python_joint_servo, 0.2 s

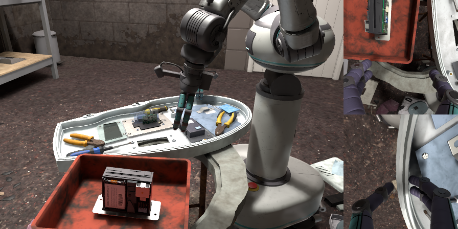R joints 126 -16 15 115 -18 -10 -60, 274 -82 525, 0 0 -100, -14 99 0, 18, tips 0 -14 96, 8 15 97, -8 16 97. L joints 159 26 -39 97 6 -41 44, 289 429 689, 21 0 -98, 6 -100 2, 70, tips 0 41 96, 8 -40 97, -8 -40 97. Torso joints 12. Camera 238 930 940, 12 -89 -44, -99 -14 0
right.servo_j([2.206, -0.271, 0.257, 2.010, -0.307, -0.181, -1.043])
right.gripper.move(0.018)
right.move_thumb(0.000, -0.014, 0.096)
right.move_index(0.008, 0.015, 0.097)
right.move_middle(-0.008, 0.016, 0.097)
left.servo_j([2.768, 0.458, -0.681, 1.698, 0.101, -0.722, 0.764])
left.gripper.move(0.070)
left.move_thumb(0.000, 0.041, 0.096)
left.move_index(0.008, -0.040, 0.097)
left.move_middle(-0.008, -0.040, 0.097)
torso.move(0.012)

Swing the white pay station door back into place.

right.gripper.move(0.009)
right.move_thumb(0.000, -0.008, 0.096)
right.move_index(0.008, 0.010, 0.097)
right.move_middle(-0.008, 0.011, 0.097)
left.servo_j([2.772, 0.454, -0.681, 1.703, 0.101, -0.725, 0.765])
